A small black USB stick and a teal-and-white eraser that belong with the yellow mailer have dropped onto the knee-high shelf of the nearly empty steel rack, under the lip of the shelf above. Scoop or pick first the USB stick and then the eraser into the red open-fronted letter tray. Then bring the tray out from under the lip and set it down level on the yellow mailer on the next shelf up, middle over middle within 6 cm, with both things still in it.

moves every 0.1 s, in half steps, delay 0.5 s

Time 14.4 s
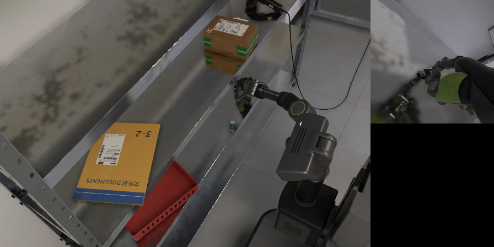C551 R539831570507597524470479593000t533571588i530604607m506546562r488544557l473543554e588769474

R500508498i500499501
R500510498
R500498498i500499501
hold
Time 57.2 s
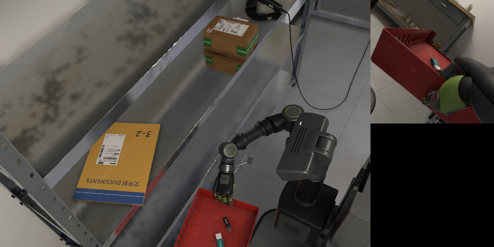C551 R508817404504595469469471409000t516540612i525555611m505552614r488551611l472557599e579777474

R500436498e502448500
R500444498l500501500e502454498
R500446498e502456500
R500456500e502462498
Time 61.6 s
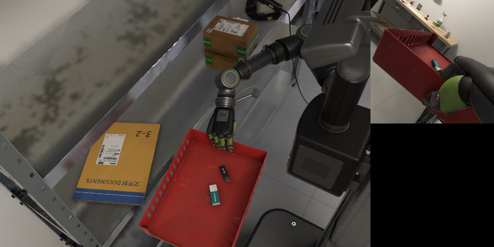C551 R508718404504595468469471409000t516540612i524555611m505551614r488550611l472552598e579679474

R492496545498516504500
R489498555498520502500
R479498568496524501500
R468498575498526502500
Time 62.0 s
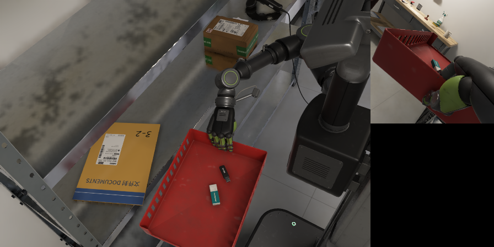C551 R508718404504595468469471409000t516540612i524555611m505552614r488551611l472552598e579679474

R454498579498528502500
R444498578498528502500
R434498574498528504500
R429496568499526504500
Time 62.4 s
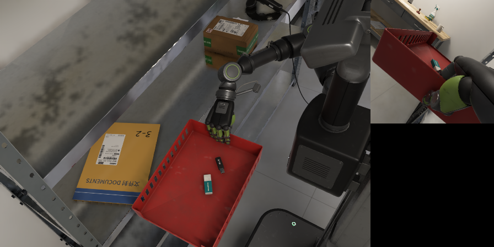C551 R506719413500595468460471413000t516540612i524555611m505552614r488551611l472552598e584678475

R422496559499524504500e456504498
R417496550499522504500e444506497
R410498539499518504500e437508492
R407496531499516504500e429508487
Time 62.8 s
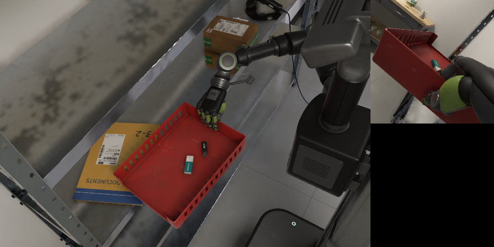C551 R496719428495595468445471422000t516540612i524555611m505551614r488550611l472552598e586678475

R403496514
R401498500499506506500
R404498480499500506500
R411496467499496506500
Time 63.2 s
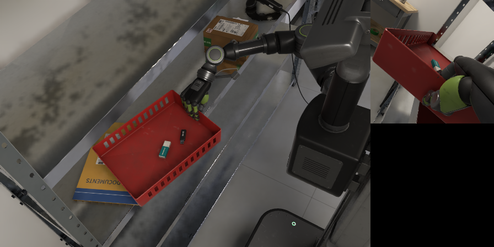C551 R481719440490595470433471431000t516540612i524555611m505551614r488550611l472552598e578678474

R428502461499494506500
R445512461499492506500
R465522471497494508500
R482528484t505531484i497481491
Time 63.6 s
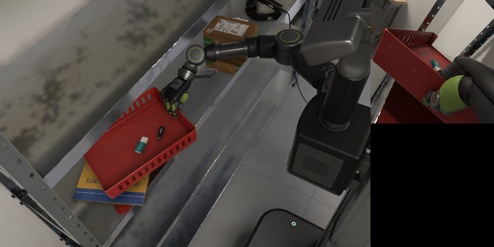C551 R462720442488595471429471435000t516540612i524555611m505551614r488550611l472552598e562679470

R495526493495500507500
R501520496
R502510496497500506500
hold
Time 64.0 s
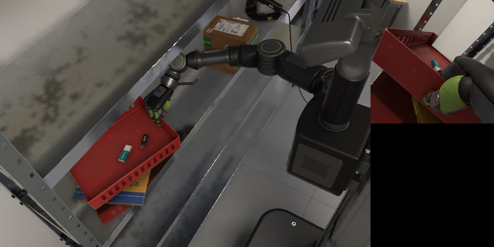C551 R449722436488595470432471432000t516540612i524555611m505551614r488550611l472551598e547680461

hold
hold
hold
hold
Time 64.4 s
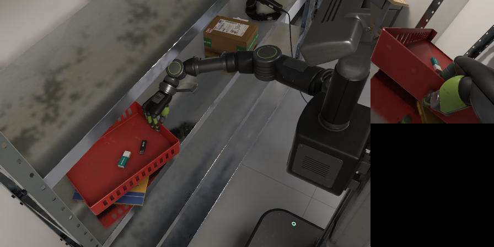C551 R448727435487594469434468432000t516539612i524554611m505551614r488551611l472552598e544683458

hold
R502496498
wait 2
R502498496
R502500496
R502504498
R500504498
R500506498
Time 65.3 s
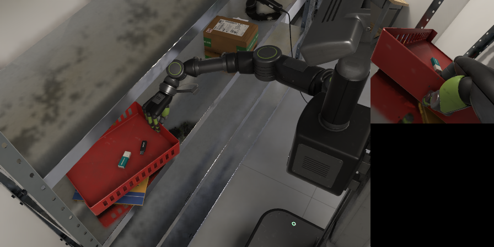C551 R448727435486594469434468432000t516539612i524554611m505551614r488551611l472552598e544684458

R500496498
hold
hold
R502496498
